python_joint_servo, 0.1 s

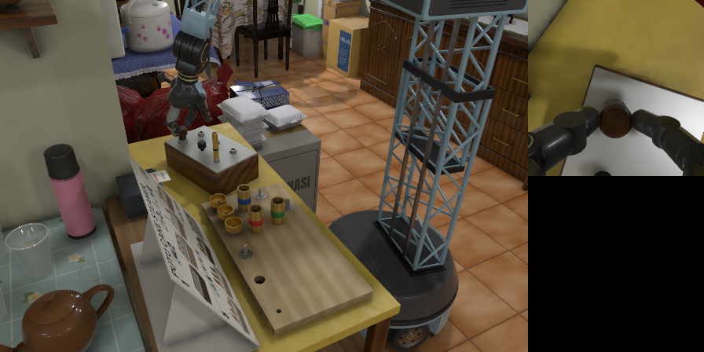R joints -1 68 0 93 121 -16 12, 779 -50 951, 18 -23 -96, -70 -72 4, 28, tips 0 -27 175, 30 95 176, 0 25 178, -30 101 174. Torso joints 848. Camera 828 1239 1595, -20 -81 -55, -97 24 -1
arm.servo_j([-0.015, 1.180, 0.006, 1.631, 2.110, -0.278, 0.206])
arm.gripper.move(0.028)
arm.move_thumb(0.000, -0.027, 0.175)
arm.move_index(0.030, 0.095, 0.176)
arm.move_middle(0.000, 0.025, 0.178)
arm.move_ring(-0.030, 0.101, 0.174)
torso.move(0.848)

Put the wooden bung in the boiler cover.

arm.servo_j([-0.016, 1.186, 0.004, 1.627, 2.109, -0.277, 0.209])
arm.gripper.move(0.014)
arm.move_thumb(0.000, -0.019, 0.173)
arm.move_middle(0.000, 0.012, 0.173)
arm.move_ring(-0.030, 0.108, 0.170)
